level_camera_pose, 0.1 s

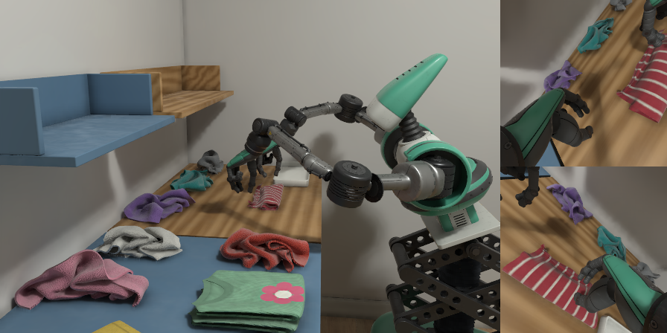R 71 421 1655, 9 100 0, -99 9 8, 24, tips 15 27 124, 24 66 125, 6 67 125, -10 40 66, -22 39 60. L -19 414 1432, 8 100 -5, 84 -9 -54, 24, tips 15 -27 124, 24 -66 125, 6 -67 125, -10 -40 66, -22 -39 60. Base. Camera 511, 0 23 97, 100 0 0
R518605664509600500401509508024t500500500i500500500m500500500r500500500l500500500 L495604608508600495584491446024t500500500i500500500m500500500r500500500l500500500 B500500500

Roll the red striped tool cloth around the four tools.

R518605663508600499401508509024 L495603607508600495583491446024i500499500
